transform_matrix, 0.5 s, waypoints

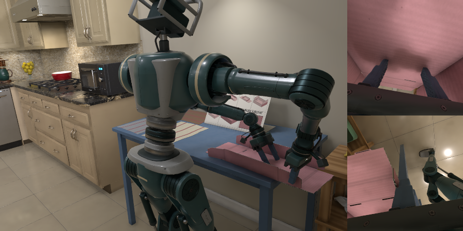R 244 -417 838, 2 21 -98, -100 7 0, 0. L 387 -265 818, -3 -55 -84, 100 -6 0, 70. Base. Camera -672 -778 1374, 65 70 -28, 72 -69 -7
right matrix: -0.071 -0.997 0.018 0.244 -0.976 0.073 0.207 -0.417 -0.208 -0.003 -0.978 0.838; gripper: 0.000
left matrix: 0.054 0.998 -0.034 0.387 0.834 -0.064 -0.548 -0.265 -0.549 0.001 -0.836 0.818; gripper: 0.070
base: 0.000 0.000 0.000

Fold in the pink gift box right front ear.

right matrix: -0.073 -0.997 0.014 0.290 -0.976 0.075 0.206 -0.418 -0.206 0.002 -0.979 0.834
left matrix: 0.055 0.998 -0.044 0.384 0.843 -0.070 -0.533 -0.264 -0.535 -0.008 -0.845 0.809
